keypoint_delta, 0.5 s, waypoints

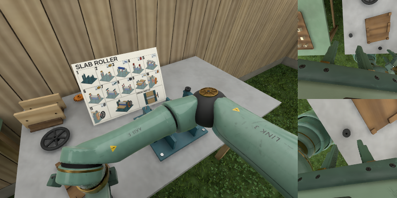R -124 472 108, 0 100 1, -33 -1 95, 48. L -443 259 129, 1 100 1, 96 -2 28, 44. Base. Head -6 43. Camera 562, 0 68 73, 100 0 0

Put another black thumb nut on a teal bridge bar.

R490572498501499497501500497 B500500500
